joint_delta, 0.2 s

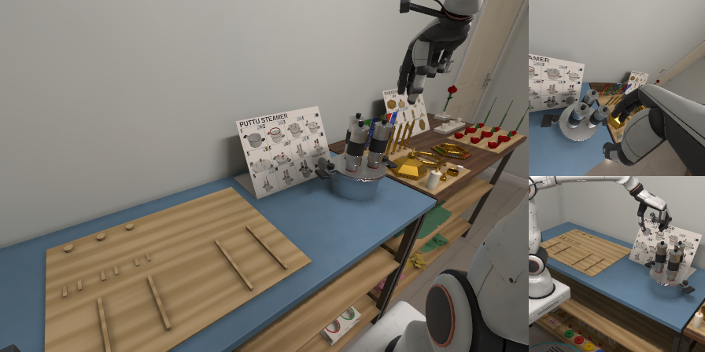R joints 50 -5 92 -17 61 -16, 444 -418 420, 4 -5 -100, 64 -76 7, 61, tips 21 25 177, 34 107 178, 9 107 178, -14 57 94, -30 56 85. Torso joints 527. Base. Camera 79 341 571, 70 -51 -50, -58 -82 2

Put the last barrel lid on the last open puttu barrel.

R500502497495508497499t500500500i500500500m500500500l500500500 B500500500
